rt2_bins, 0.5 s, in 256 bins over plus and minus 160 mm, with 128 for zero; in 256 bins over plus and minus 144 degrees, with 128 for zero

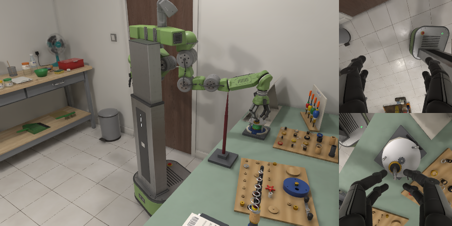R 349 -583 135, 0 0 -100, 90 -44 0, 34, tips 18 -25 147, 18 25 147, -18 25 146, -18 -25 146. L 37 471 124, 0 0 -100, 0 -100 0, 126, tips 18 74 147, 18 -74 147, -18 -74 147, -18 74 147. Base. Camera -914 -1430 820, 52 75 -41, 82 -58 -3

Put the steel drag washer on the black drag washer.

0 130 151 162 128 128 161 182 128 128 128 128 128 128 128 129 128 128 127 128 128 128 128 128 128 128 0 128 128 128 128 128 128 128 128 128 128 128 128 128 128 128
